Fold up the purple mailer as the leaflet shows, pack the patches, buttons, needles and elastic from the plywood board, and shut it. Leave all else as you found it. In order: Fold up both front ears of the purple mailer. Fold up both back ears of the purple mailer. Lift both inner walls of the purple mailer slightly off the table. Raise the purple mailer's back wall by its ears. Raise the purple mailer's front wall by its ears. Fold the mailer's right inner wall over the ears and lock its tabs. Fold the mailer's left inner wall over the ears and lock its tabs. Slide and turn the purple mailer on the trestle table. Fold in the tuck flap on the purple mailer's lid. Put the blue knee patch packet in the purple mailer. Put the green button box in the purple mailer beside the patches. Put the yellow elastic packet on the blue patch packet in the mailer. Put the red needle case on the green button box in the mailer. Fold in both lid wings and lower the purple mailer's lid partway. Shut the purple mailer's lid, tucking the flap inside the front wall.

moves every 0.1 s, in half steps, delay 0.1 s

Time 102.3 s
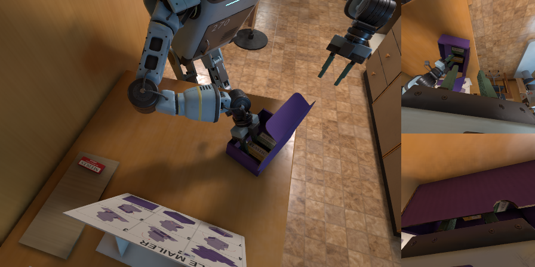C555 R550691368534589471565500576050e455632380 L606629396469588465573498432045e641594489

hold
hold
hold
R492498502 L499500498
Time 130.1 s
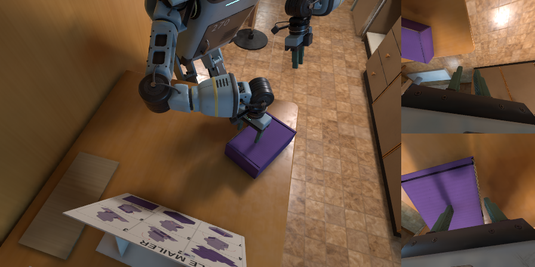C555 R545676375500600500429501571071e467624374 L596645435525594476567501574034e643590494

R501454502 L498500501500500500529
R499470503
R500490500
hold
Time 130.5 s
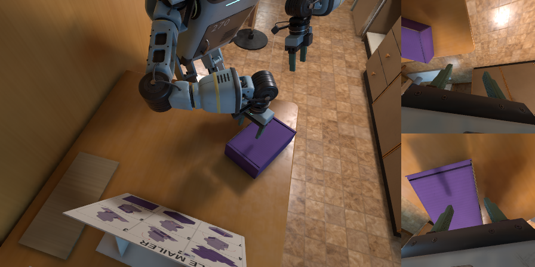C555 R545670375499600501430498571071e468621374 L596645435525594476567501574070e643590494

hold
L500500500
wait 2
R500498478496520491460e482492500
R503496454492542479460
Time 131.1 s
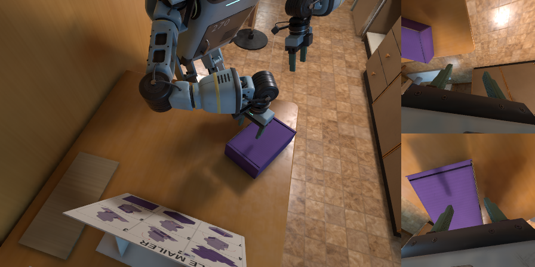C555 R545670374499600501431499572069e469621374 L596645435525594476567501574070e643590494

R501494442490554474460
R499494438489556472460
R499490434488558470466
R499490434488556470500
